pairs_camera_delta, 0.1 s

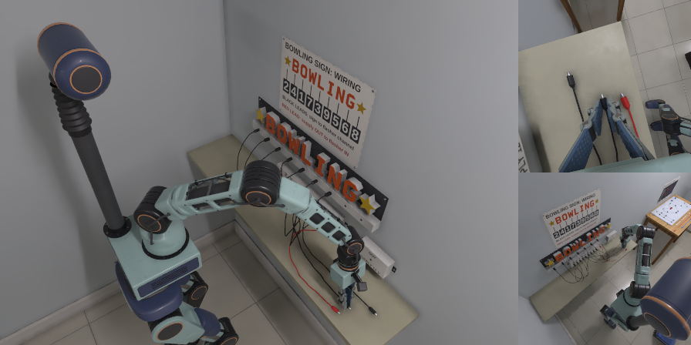R 288 427 1275, 9 82 57, -82 38 -42, 12. Base. Camera 1205, 1 -73 -68

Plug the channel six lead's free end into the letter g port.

position x=+0 y=-4 z=-4 rotation rx=+0.0 ry=-0.2 rz=-0.2 grip=-12
